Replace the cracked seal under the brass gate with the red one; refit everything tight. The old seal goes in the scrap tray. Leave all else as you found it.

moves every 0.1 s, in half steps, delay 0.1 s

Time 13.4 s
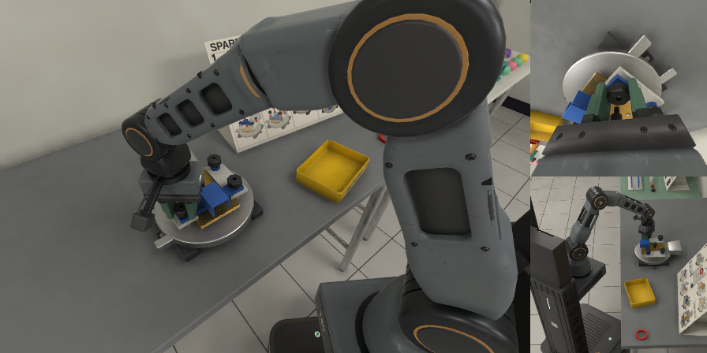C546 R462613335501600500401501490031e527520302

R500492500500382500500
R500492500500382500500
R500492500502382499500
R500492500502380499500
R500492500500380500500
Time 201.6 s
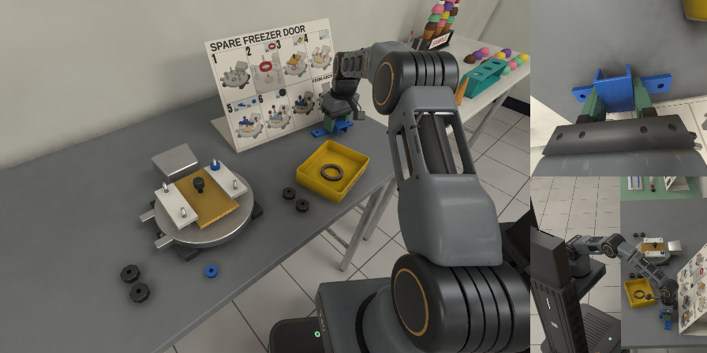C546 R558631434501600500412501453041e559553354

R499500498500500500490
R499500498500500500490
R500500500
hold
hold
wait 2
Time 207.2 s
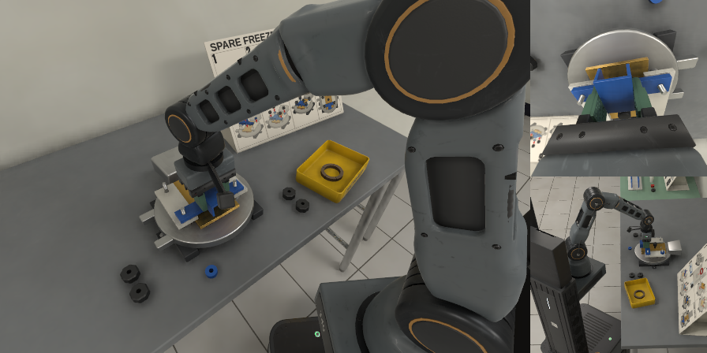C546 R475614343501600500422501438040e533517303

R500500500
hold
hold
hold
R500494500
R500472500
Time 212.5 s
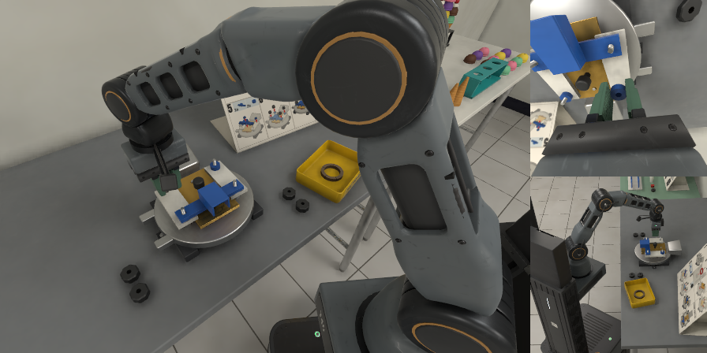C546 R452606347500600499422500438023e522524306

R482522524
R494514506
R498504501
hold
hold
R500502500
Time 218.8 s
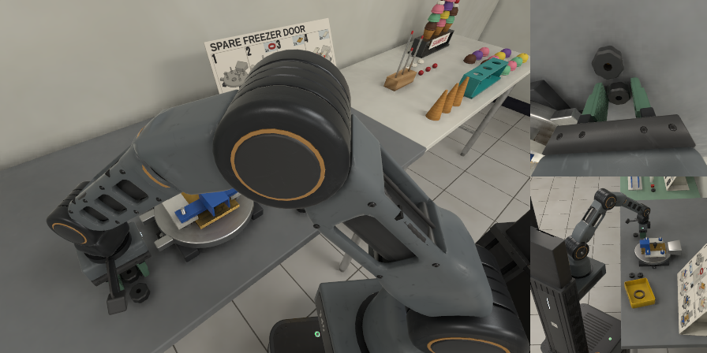C546 R438634311500600499420500440034e505534297

hold
hold
hold
R501482504500478500500
R503464510500452500500
R506456519501428502500
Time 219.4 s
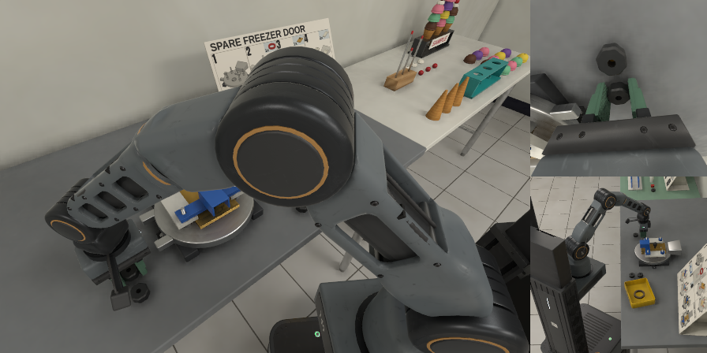C546 R438631312500600499427500432031e506533297

R507456529502410499500
R509458537502402499500
R510460541500400500500
R513464542500400500500
R511466543502400499500
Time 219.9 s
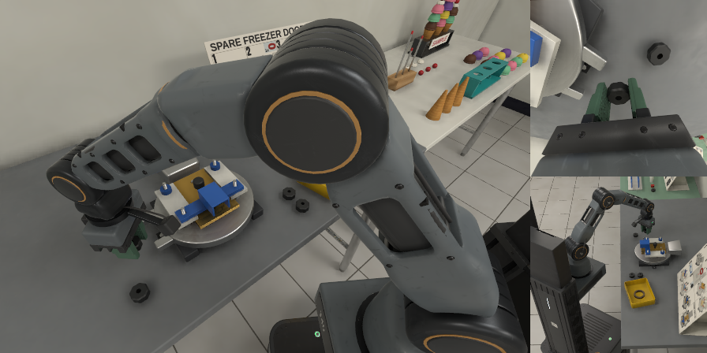C546 R440620321500600499504499400031e511529299

R512468545502398499500
R512470545502400499500
R512470546502400499500
R514470546502400499500
R512472546500400500500
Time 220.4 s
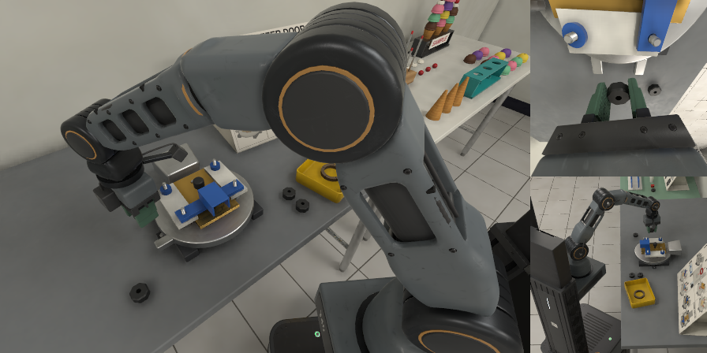C546 R443612332500600500578500437031e515527303

R513476548500400500500
R513480550500400500500
R513482550502398499500
R513490550503400501500
R512500546502408499500
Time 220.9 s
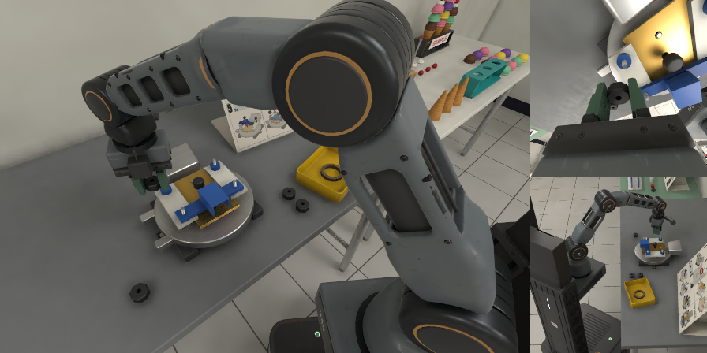C546 R447605346500600500594500534031e517527307

R508512533500432500500
R502520514500460500500
R501516502500482500500
hold
hold
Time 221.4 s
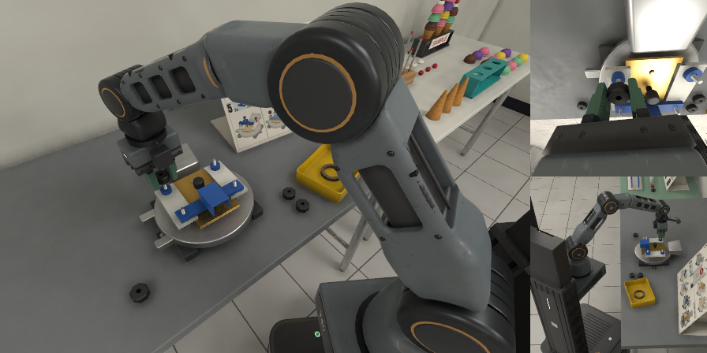C546 R448609352500600500570500571031e517529311

hold
R499502498
R501504497
R501508497
R500510500
hold
R500504500
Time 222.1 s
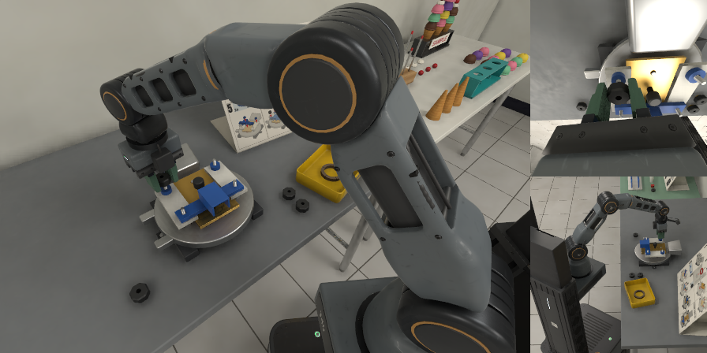C546 R448610352500600500570500571031e517529311

hold
hold
R500510500
R500518500
R500516500
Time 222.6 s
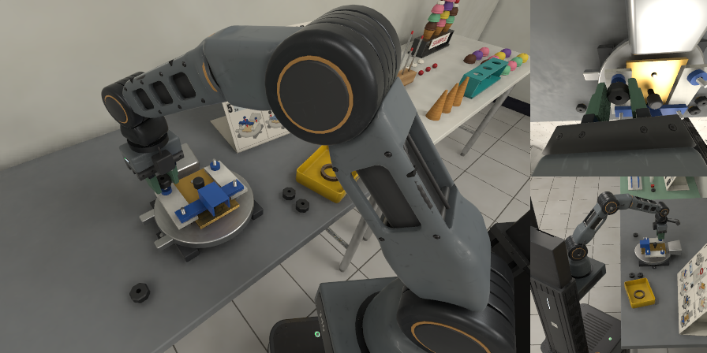C546 R448611352500600500570500571031e516529311

hold
hold
R500502500500548500500
R500502500500598500500
R500502500500620500500
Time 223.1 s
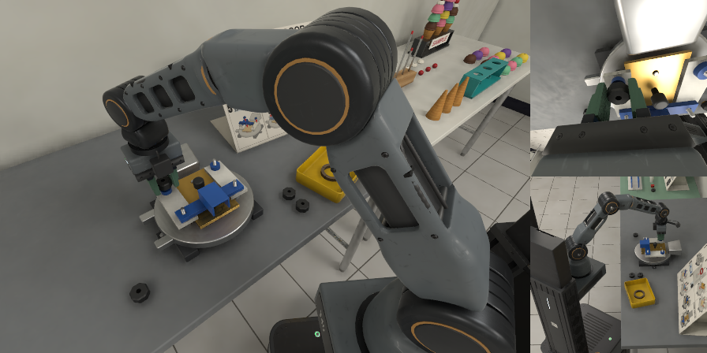C546 R448613352500600500585500552031e516530311

R500502500498620501500
R500502500499618503500
R500502500501620502500
R500502500498622501500
R500502500499620503500
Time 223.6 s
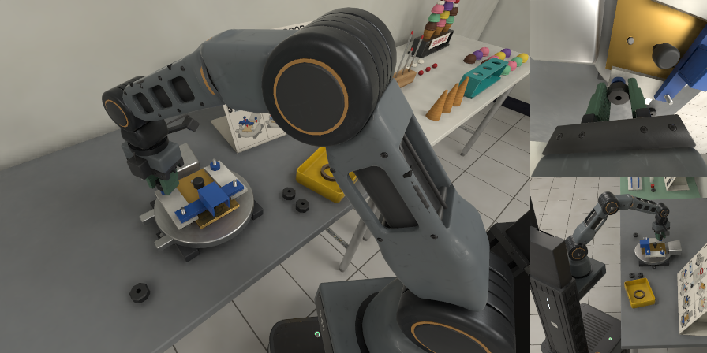C546 R448613352501600500584499446031e516530311

R500502500500618500500
R500502500500620500500
R500502500498620501500
R500502500498622501500
R500502500500620500500
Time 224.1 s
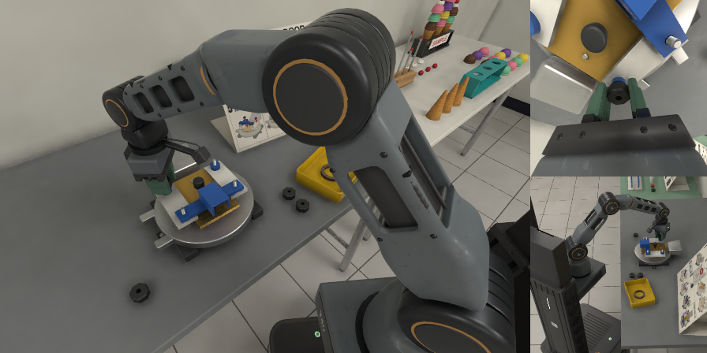C546 R448613352501600500488500401031e516530312

R500502500498620501500
R500502500499620503500
R501502502499622503500
R501502502499618503500
R500502500499620503500
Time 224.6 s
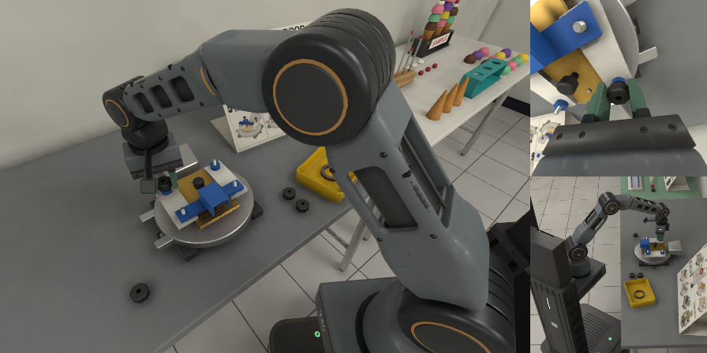C546 R448613352501600500405501468031e516530312

R500502500499622503500
R500502500499620503500
R500502500499620503500
R500502500501612502500
R500502500501570502500
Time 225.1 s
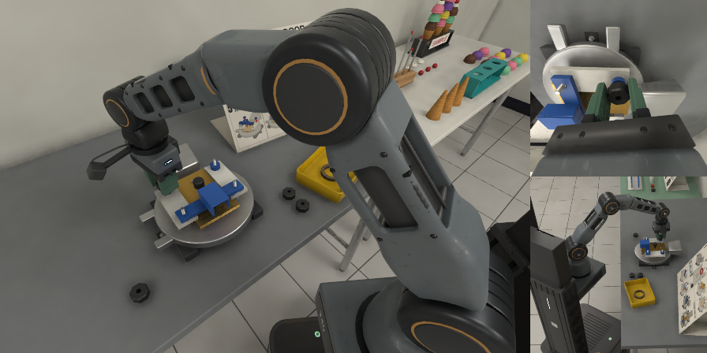C546 R448613352501600500430501571031e516530312

R500502500501524502500
hold
hold
R500502500501500502515
R500502500501500502509
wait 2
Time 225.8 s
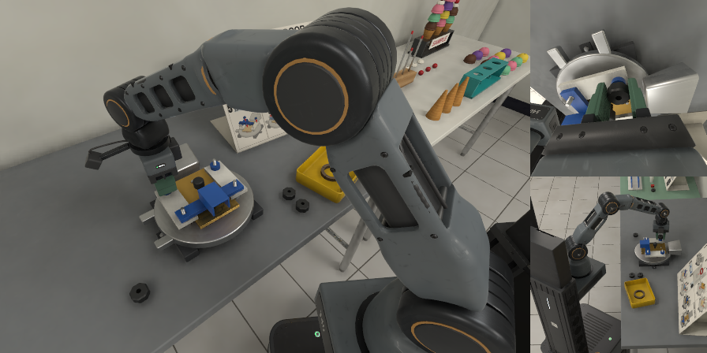C546 R448613352500600500446501584031e516530312

hold
hold
R500500500500472500500
R500500500500426500500
R500500500502392499500
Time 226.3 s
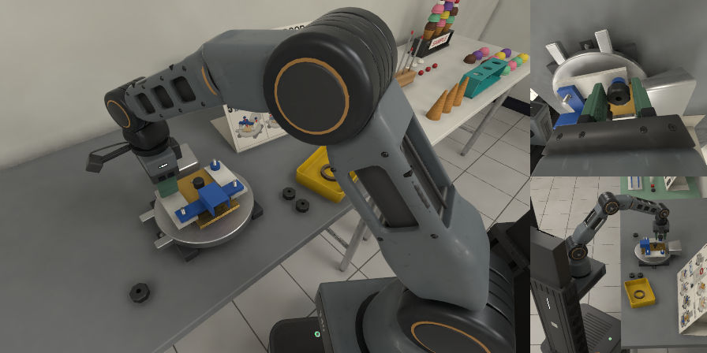C546 R448613352500600500434500575040e516530311

R500500500502382499500
R500500500502380499500
R500500500500380500500
R500498500500382500500
R500498500502382499500
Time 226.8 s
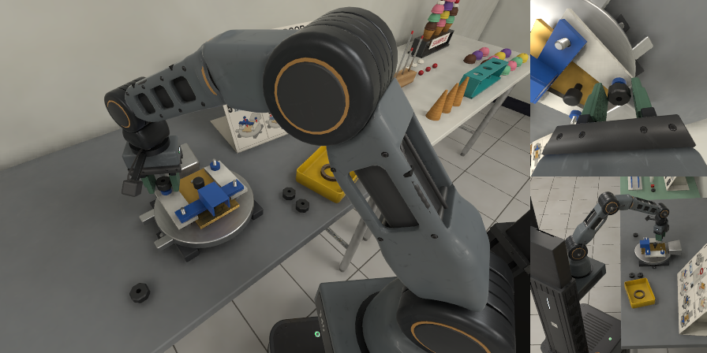C546 R448613352500600500401500486040e516530311

R500500500502382499500
R500500500502380499500
R500500500500380500500
R500500500500380500500
R500500500502380499500
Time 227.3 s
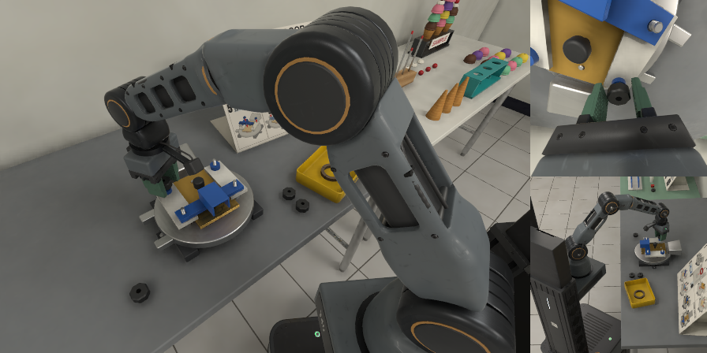C546 R448613352500600499480499402040e516530311

R500500500502380499500
R500498500502380499500
R500500500502382499500
R500500500502382499500
R500500500500380500500
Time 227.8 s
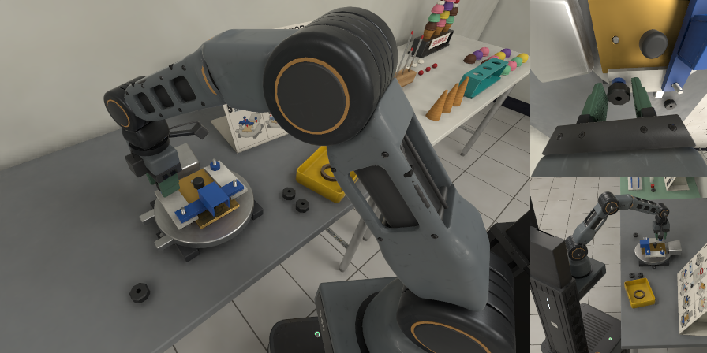C546 R448613352500600500579500439040e516530311

R500498500500380500500
R500500500502380499500
R500500500502394499500
R500500500500414500500
R500500500500444500461
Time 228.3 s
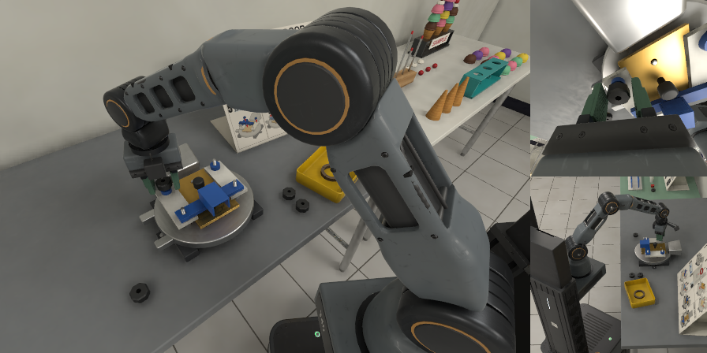C546 R448613352500600500592500538040e516530311

R500500500500476500500
hold
hold
hold
hold
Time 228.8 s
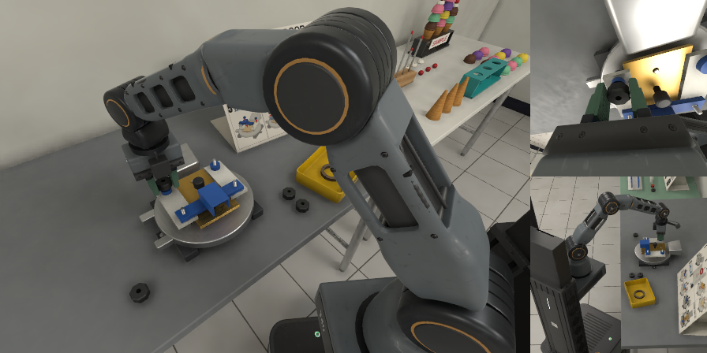C546 R448613352500600500584500554032e516530312

hold
hold
R500500500500526500500
R500500500500574500500
R500500500500608500500
R500500500500618500500
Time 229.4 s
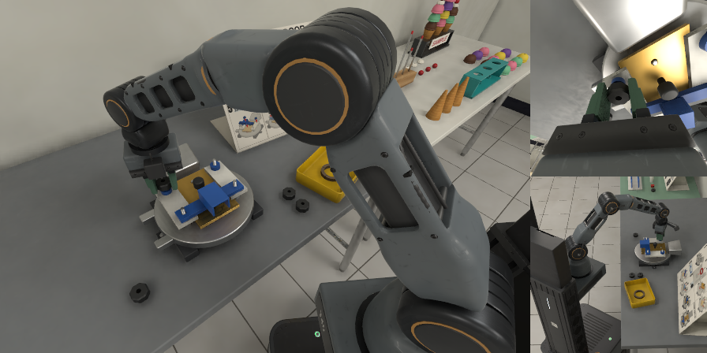C546 R448613352500600500598500521031e516530311

R500500500498620501500
R500500500498622501500
R500500500498622501500
R500500500498620501500
R500500500498620501500
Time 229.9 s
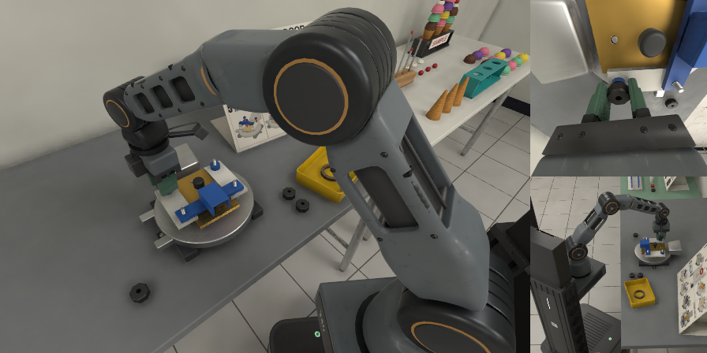C546 R448613352500600500570500428031e516530311

R500500500498620501500
R500500500498622501500
R500500500498620501500
R500500500498620501500
R500500500499620503500
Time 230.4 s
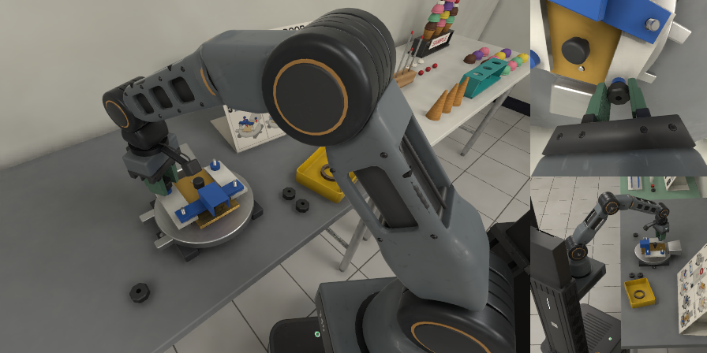C546 R448613352501600500455501411031e516530311

R500500500499620503500
R500500500499620503500
R500500500499622503500
R500500500499620503500
R500500500499620503500
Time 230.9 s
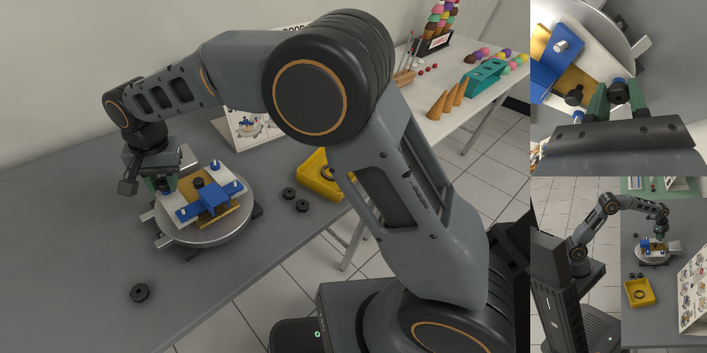C546 R448613352501600500400501502031e515530311

R500500500499620503500
R500500500499620503500
R500500500501620502500
R500500500501594502500
R500500500501546502500
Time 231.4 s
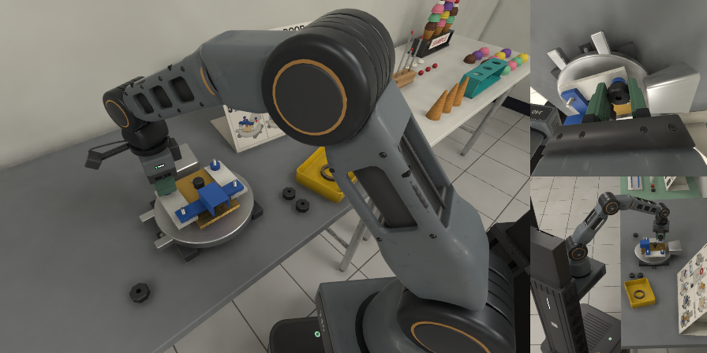C546 R448613352501600499456501590031e515530312

hold
hold
R500500500501500502514
R500500500500500500509
hold
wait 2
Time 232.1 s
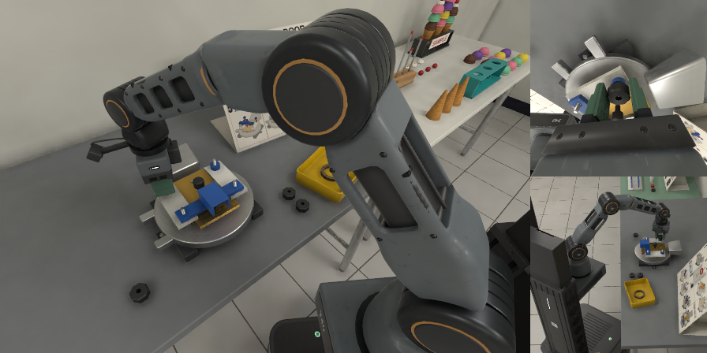C546 R448613352500600499467501594038e516530312

hold
R500498500501490502500
R500498500501450502500
R500500500502406499500
R500502500501386497500
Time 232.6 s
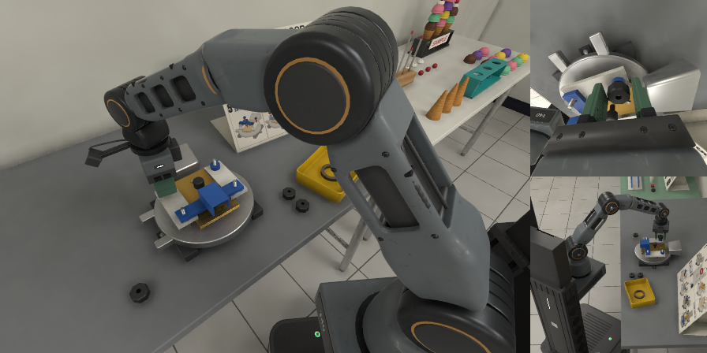C546 R448613352500600500444500583040e516530311

R500500500500382500500
R500500500500380500500
R500500500502380499500
R500500500502380499500
R500500500500380500500
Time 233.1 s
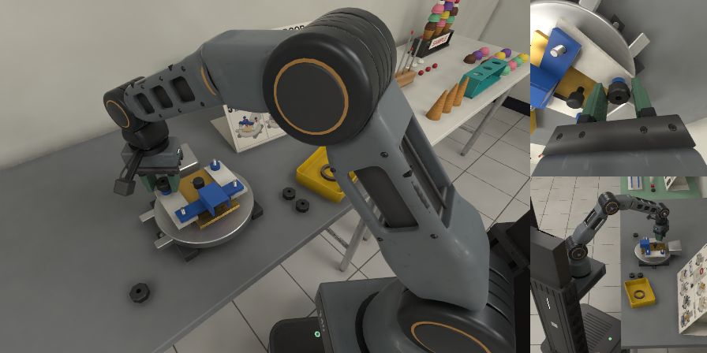C546 R448613352500600500401500486040e516530311

R502500499500382500500
R500500500502382499500
R500500500502380499500
R500500500502380499500
R500500500500382500500
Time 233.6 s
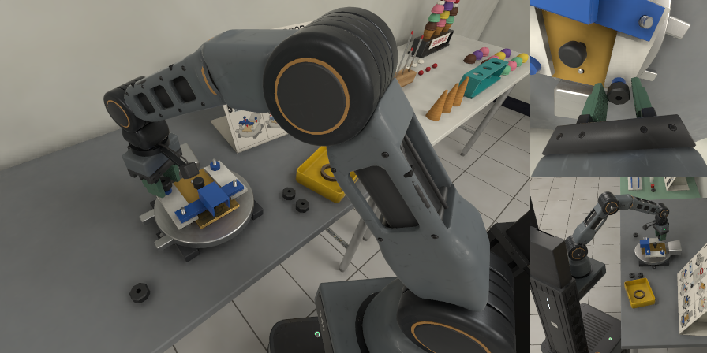C546 R448613352500600500469500405040e516530311

R500500500500382500500
R500500500502382499500
R500500500502380499500
R500500500502380499500
R500500500502380499500
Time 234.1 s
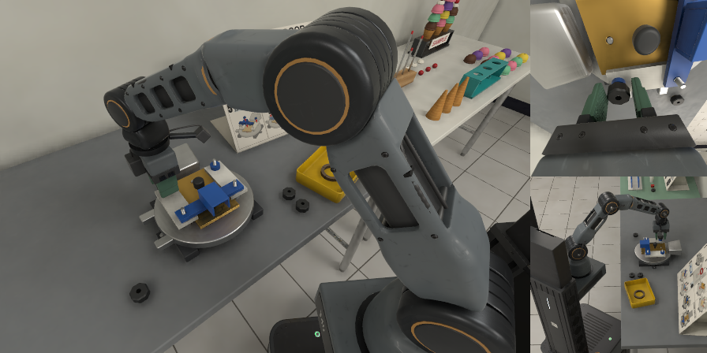C546 R448613352500600500571500430040e516530311

R500500500502380499500
R500498500500384500500
R500500500500404500500
R500500500500428500461
R500500500500460500500
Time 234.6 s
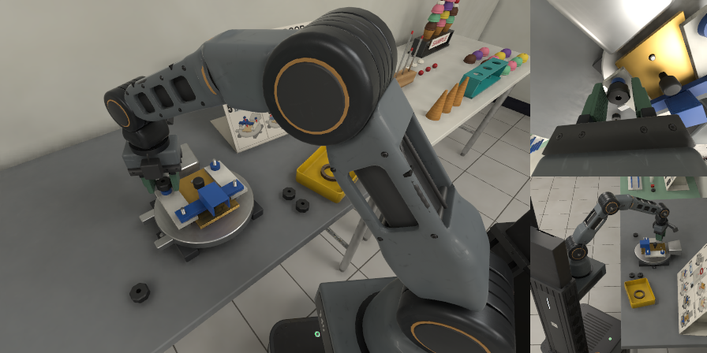C546 R448613352500600500597500523040e516530312

R500500500
hold
hold
hold
R500500500502508499500
